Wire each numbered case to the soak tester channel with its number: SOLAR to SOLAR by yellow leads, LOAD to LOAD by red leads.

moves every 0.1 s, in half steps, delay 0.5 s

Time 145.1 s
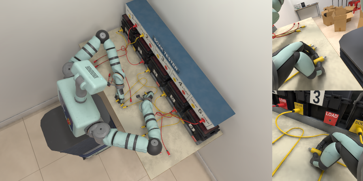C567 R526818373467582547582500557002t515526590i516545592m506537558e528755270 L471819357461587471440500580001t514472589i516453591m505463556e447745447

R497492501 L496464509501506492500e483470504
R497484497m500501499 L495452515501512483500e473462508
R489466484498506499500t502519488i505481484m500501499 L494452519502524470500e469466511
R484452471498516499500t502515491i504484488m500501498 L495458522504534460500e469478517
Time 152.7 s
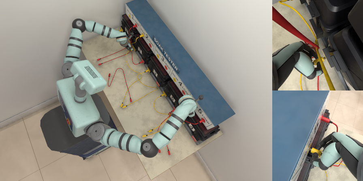C567 R587759328518575563530557424003t514526590i516545593m506538551e520731267 L499805461565570470544433440002t514472590i515453592m505462552e410736461

L507496503
L511496505
L513496506e515496496
L513496506
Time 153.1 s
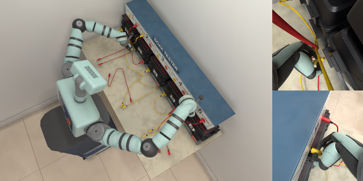C567 R587759328519575563530557424002t514527590i516545593m506538552e520731267 L499805461565570470544433440001t513471590i515453592m505462553e410736461

L513496506500500500500
L508494506
L505492504
L506490502
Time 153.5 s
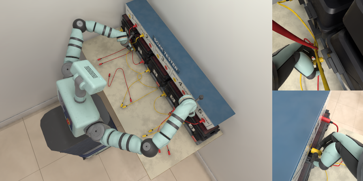C567 R587759328519575563530557424002t514527591i516545593m506538552e520731267 L500805462565570470544433440001t512471590i515453592m505462553e411736461

L509490500
L510492498
L510494498
L509498500
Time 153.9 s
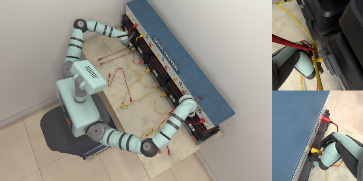C567 R587759328518575563530557424002t514527591i516545593m506538552e520731267 L501805463565570470544433440001t512471590i515453592m505462553e412736461

L508498501
L507498505
Rt504524485i506477481 L508496508
Rt504522486i505479483
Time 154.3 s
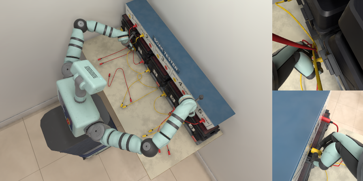C567 R587759328519575563530557424002t514527591i516545593m506538552e520731267 L501805463565570470545433440001t511470590i515452592m505462553e413736461

Rt503518490i504482487m500500499 L509494504
Rt503514493i503486491
Rt503513493
Rt503516492i503484489
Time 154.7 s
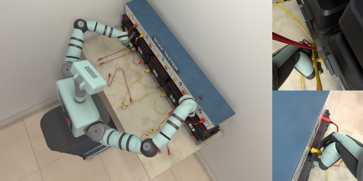C567 R587759328518575564530557424002t514527591i516545593m506538552e520731267 L501805463565570470544433440001t511471590i515453592m505462553e413736461

Rt503518490i504482487m500500501
Rt504522487i505479483
R501500503t504524485i505478481
R503502503t504526483i506477479
